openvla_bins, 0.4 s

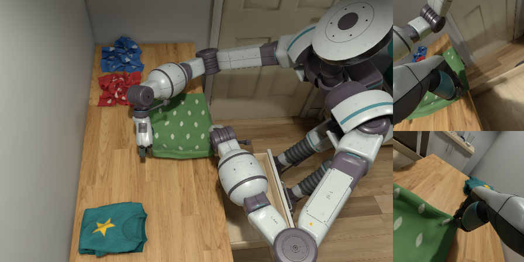R -209 86 1360, -5 61 79, 3 79 -61, 0, tips 21 46 154, 31 63 155, 5 63 154. L 87 73 1391, -6 61 79, 15 78 -60, 0, tips 21 -46 154, 31 -63 155, 7 -63 155. Base. Camera 2019, 5 -61 -79

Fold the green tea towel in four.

128 128 128 128 128 128 0 128 128 128 128 128 128 128 128 128 128 128 128 128 128 128 0 128 128 128 128 128 128 128 128 128 128 128 128
